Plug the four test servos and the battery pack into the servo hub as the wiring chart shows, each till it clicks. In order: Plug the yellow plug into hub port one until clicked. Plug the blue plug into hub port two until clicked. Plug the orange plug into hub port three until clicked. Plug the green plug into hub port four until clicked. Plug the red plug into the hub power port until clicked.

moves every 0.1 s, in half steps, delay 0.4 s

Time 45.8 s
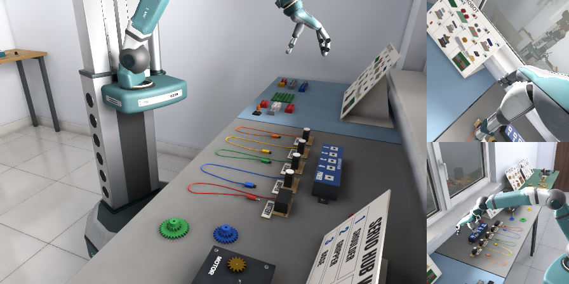C526 R581540518500600500598500481096t515488623i521606624m504606625e465476536

hold
B500500497
B500500488
B500500476
R499500497 B500500465
B500500455
B500500446
R499500497 B500500437
B500500431
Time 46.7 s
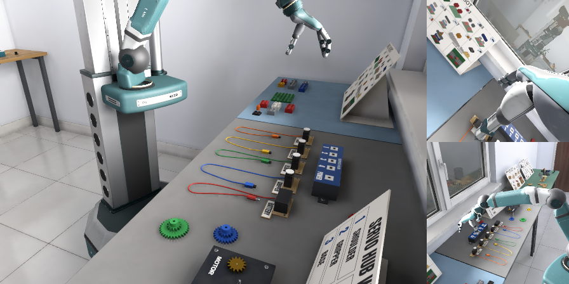C526 R578540508500600500597500475096t515488623i521606624m504606625e464476533

B500500426
B500500423
B500500422
B500500423
B500500425
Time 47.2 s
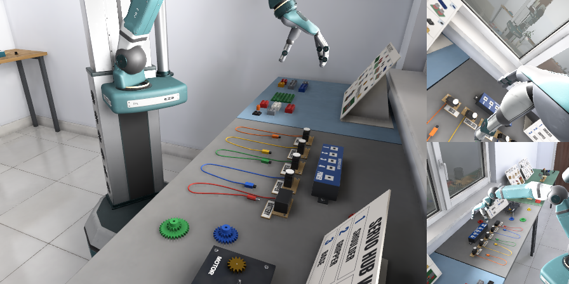C526 R564540474500600500589500455096t515488623i521606624m504606625e459476524

B500500428
B500500434
B500500442
B500500451
B500500460
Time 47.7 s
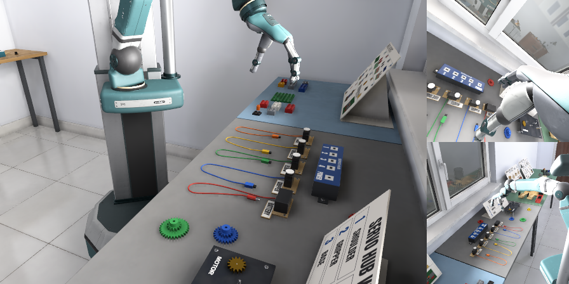C526 R535540435500600500573500431096t515488623i521606624m504606625e449476513

R500500500 B500500471
R500500502 B500500482
B501500492
R500498502 B506500494
B514500487
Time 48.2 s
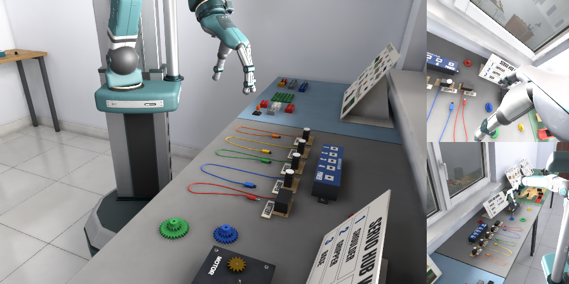C526 R510540414500600500558500419096t515488623i521606624m504606625e440476507

R499502496 B524499476
B533499466
R499502496 B542498459
R499500498 B549498451
B555497444
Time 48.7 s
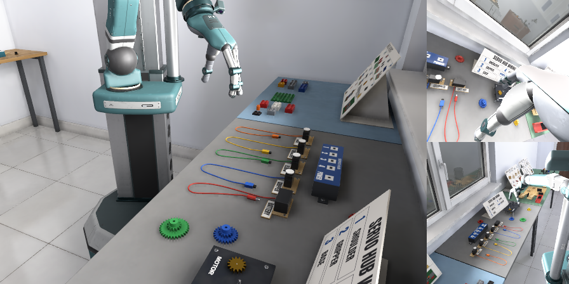C526 R503539406500600500554500416096t515488623i521606624m504606625e437476504

R497500499 B561497439
B565496435
B567496432
B568496431
B568496432
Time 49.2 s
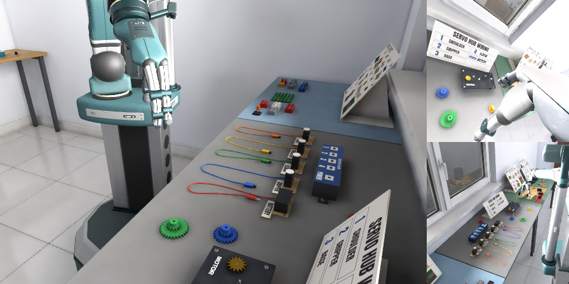C526 R472540367500600500538500407096t515488623i521606624m504606625e427476477

B567496433
B564496436
B559496440
B554497446
B547497455
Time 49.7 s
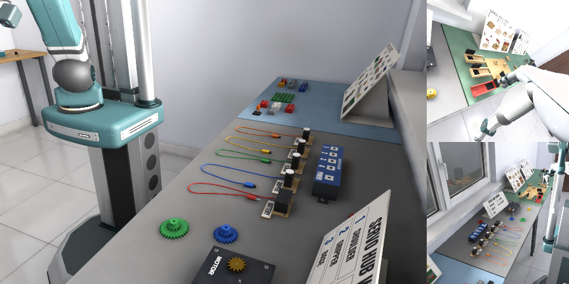C526 R412540318500600500510500401096t515488623i521606624m504606625e396476434

B539498462
R500498503 B530498470
R503498503 B521499480
B512499490
R503498502
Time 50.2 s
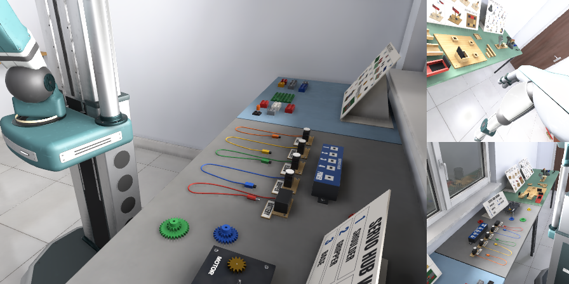C526 R366540297500600500492500400096t515488623i521606624m504606625e374476415

hold
hold
hold
hold
R500500500
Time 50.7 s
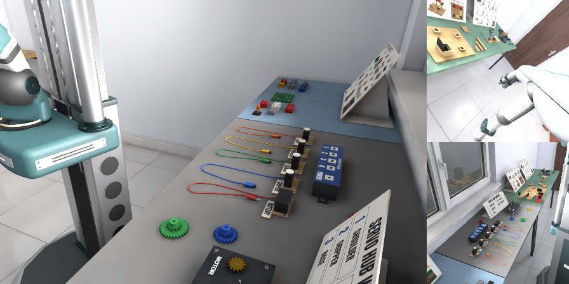C526 R353540292500600500487500401096t515488623i521606624m504606625e365476409

hold
hold
B500500501
B502500505
B504500512
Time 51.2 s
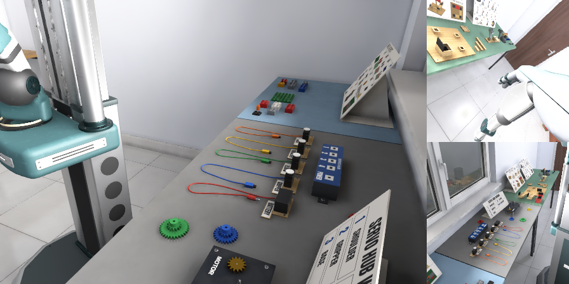C526 R353540293500600500487500401096t515488623i521606624m504606625e365476409

B507500519
B509500525
R500500500 B511500532
B513501538
R503500500 B516501543
B518501548
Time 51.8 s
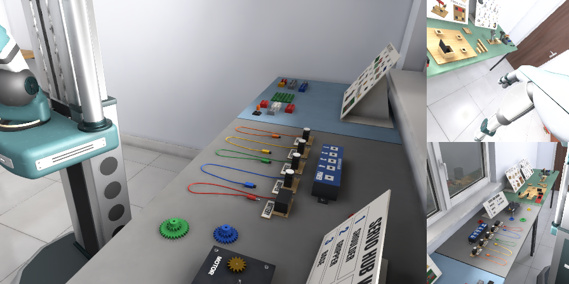C526 R356540291500600500489500401096t515488623i521606624m504606625e365476407

B520501554
B521501560
B523502564
B525502569
R502500499 B527502572
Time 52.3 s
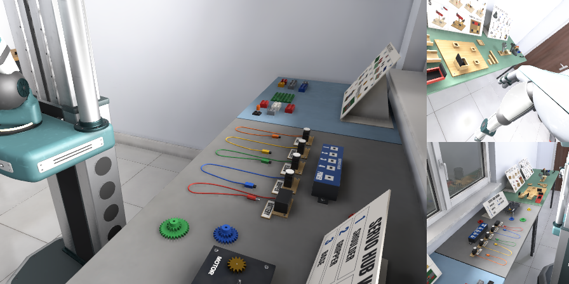C526 R375540283500600500503500400096t515488623i521606624m504606625e367476400

B528502575
R501500502 B529503579
B529503582
B530503582
B531503583
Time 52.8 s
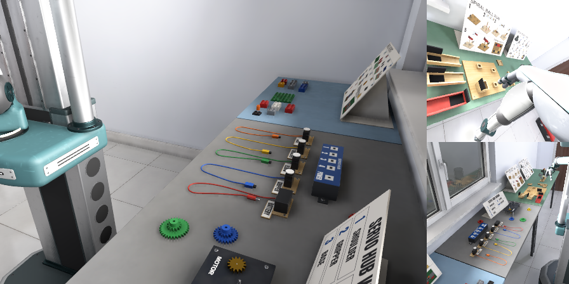C526 R409540277500600500527500404096t515488623i521606624m504606625e374476388

B532503585
B532503585
B533503585
B533503584
B532503583
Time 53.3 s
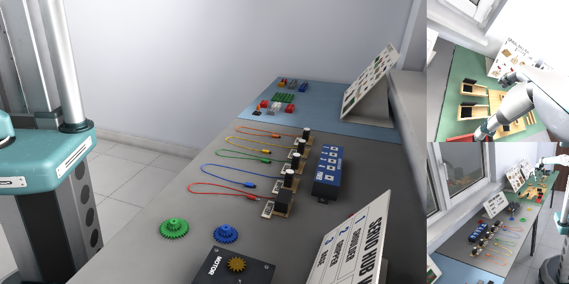C526 R454540281500600500555500416096t515488623i521606624m504606625e387476376

B531503583
B531503581
B530503579
B529503576
B528503573
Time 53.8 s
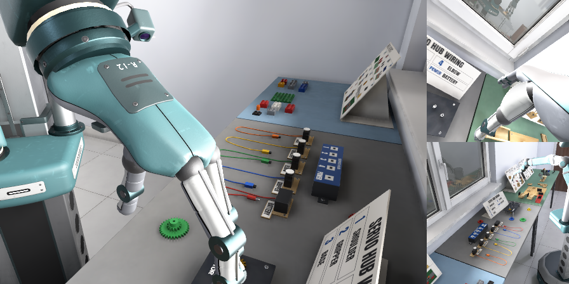C526 R497540299500600500579500438096t515488623i521606624m504606625e403476368

B528503570
B526503566
B524502562
B522502558
B521502555
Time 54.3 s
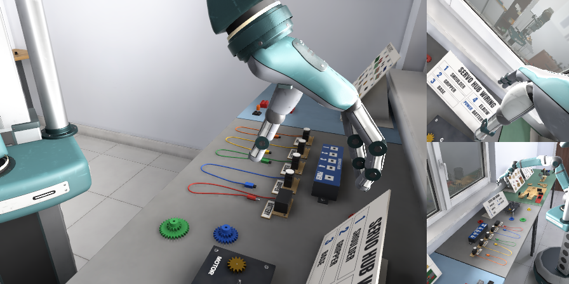C526 R531540328500600500594500465096t515488623i521606624m504606625e420476366

R500500500 B519502550
B517502545
B515502540
R500498500 B513502534
B511501528
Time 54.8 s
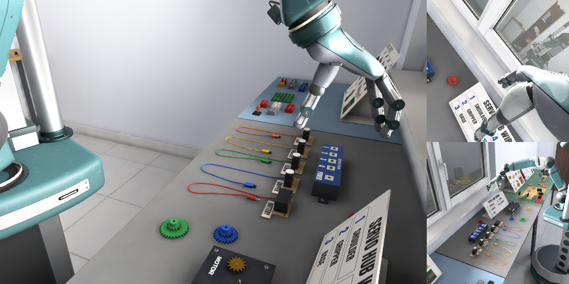C526 R550540357500600500599500488096t515488623i521606624m504606625e434476367

R499500499 B508501523
B506501518
R499500499 B504501512
B501501506
hold
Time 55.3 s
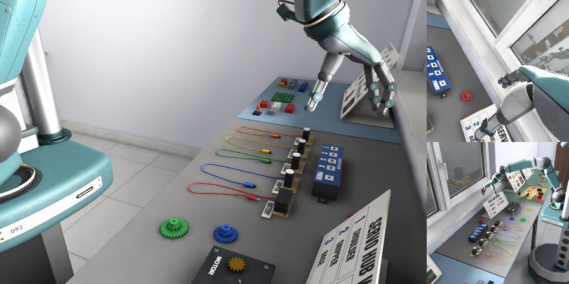C526 R559540376500600500600500502096t515488623i521606624m504606625e442476370

R499498501
hold
hold
hold
hold
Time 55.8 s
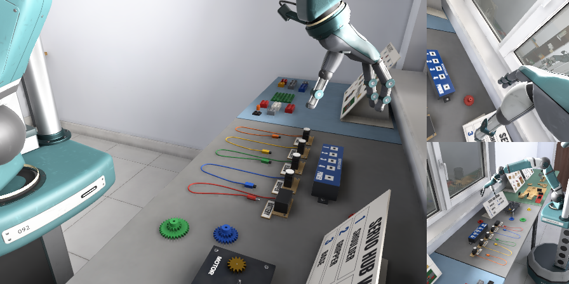C526 R560540380500600500600500505096t515488623i521606624m504606625e444476370

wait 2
Rm500499500 B500500500
Ri498500500m500488501
Ri496500500m500457488
Ri495500500m501442464
Rm502454454
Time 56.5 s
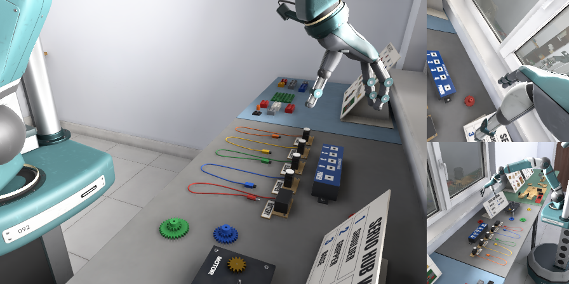C526 R560540381500600500600500506096t515488623i521606624m504606625e444476371

Ri498500500m502478464
hold
Rm500498493
Rm500499495
R498504515500496500500t500510501i499489501m500500496
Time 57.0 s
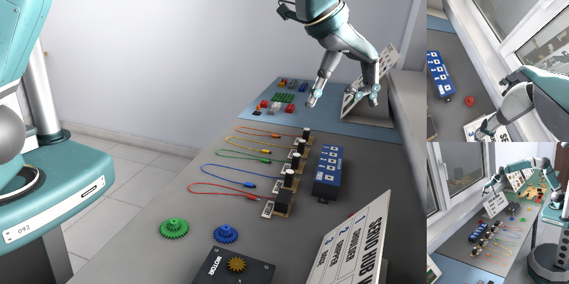C526 R560540381500600500600500506073t515488623i516604624m505547587e444476371

R495512545497488500500t500512501
R489520577494478500500t500513501i500487501
R483528607493470498500t500512500i500488500
R475532622492466497500t500513500i500487500
R469534627492464497500t500513500i500488500
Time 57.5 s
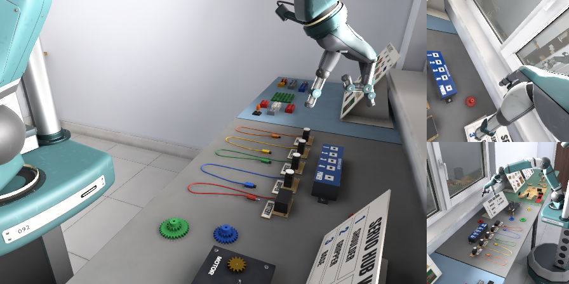C526 R560540384500600500600500508064t515493624i515599625m506543575e444476371

R462532626493464495500t500512500i500488500
R455534627493464495500t500511500i500488500
R448532625493464495500t500509500i500488500
R443534622493464495500t500509500i500495500
R437532619493466495500t500508500i500495500
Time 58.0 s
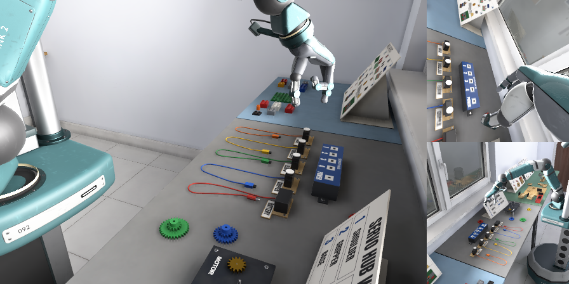C526 R554548412503600492593500537035t515512624i515580625m506544574e444477378

R432532615493466495500t501506499i501491498m500500499
R431530606495468494500t500502500i500497500m500500501
R438526586496472496500t501507498i501492498m500500499
R454516560497480497500t499500501i499503501m500500501
R479508530
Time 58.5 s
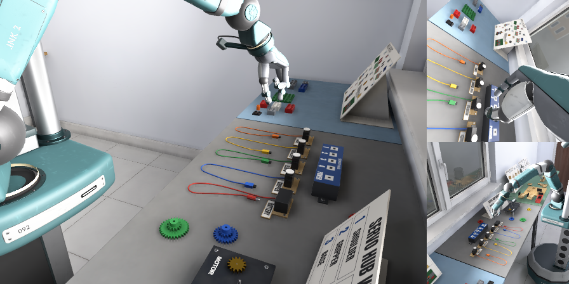C526 R540557444511599488575500566016t515525625i515568625m506544574e441477387

R492502510t499497501
Rt500499500
hold
hold
R508526503496490493500
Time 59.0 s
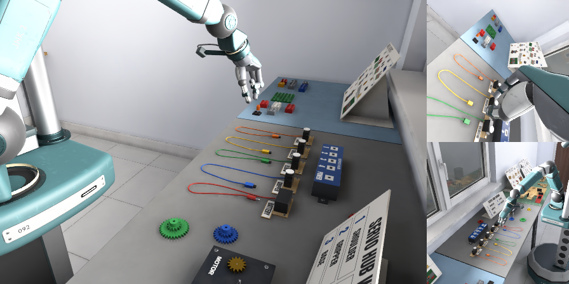C526 R529562459517598487562500578012t515528625i515565625m506543574e439478393

R518556508492480483500
R526586511489470473500
R529602511485464465500
R529608511483464464500
R529608511483466464500
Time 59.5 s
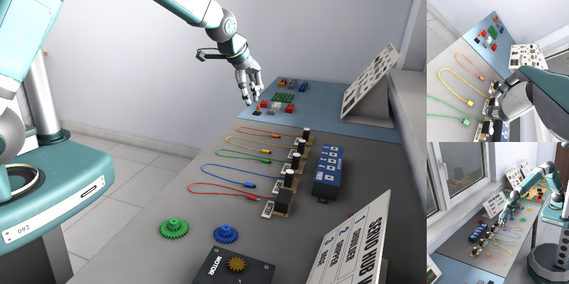C526 R530566460521597486558499581012t515527624i515566625m506544575e439478394

R525592510486472467500
R519572507489478473500
R511540503494488484500
hold
hold
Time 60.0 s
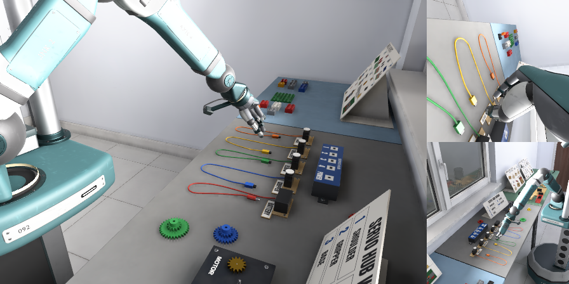C526 R539593463554583484530499595013t515527624i515566626m506544575e451489402

hold
R499510501500498497500
R497518503499496496500
R499522501499496496500
R499522501
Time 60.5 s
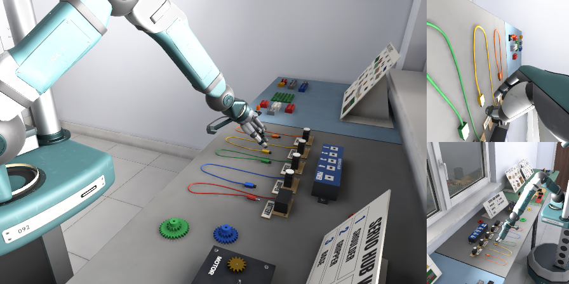C526 R542600464563577486523500597013t515527624i515566626m506544575e455495406

R499520501
R500516500
R500514500
R500510500
R500506500
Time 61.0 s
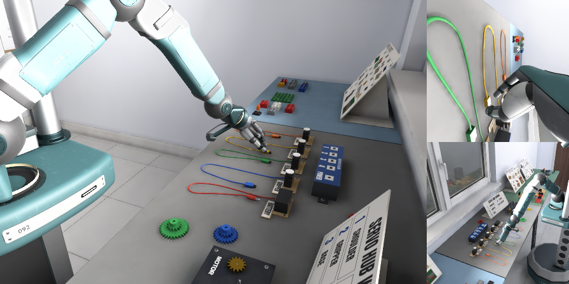C526 R542605465565575486520500598013t515527624i515566626m506544575e457497407

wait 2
Rt501506500i501495500
hold
Ri501494500
Rt501505500i501493500
Rt501505500i501492500
